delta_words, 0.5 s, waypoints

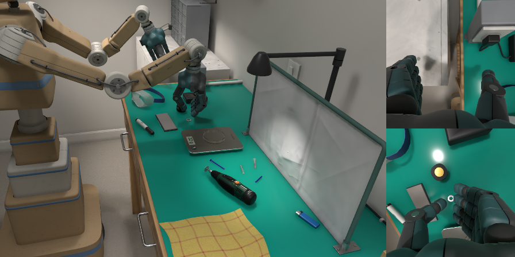R 17 658 1305, -4 99 13, 100 3 3, 16, tips 0 -24 180, 43 18 183, 14 18 183, -14 18 183, -43 18 183. L -129 606 1751, 40 91 12, 29 0 -96, 156, tips 0 97 180, 43 -93 183, 14 -93 183, -14 -93 183, -43 -93 183. Camera 727, 3 51 86, 100 -5 0

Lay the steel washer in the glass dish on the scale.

R right 1 down 37 near 5 tipnear 6 tipright 2 close 8t500504499i500498500m500498500r500498500l500498500 L near 1 tipaway 0
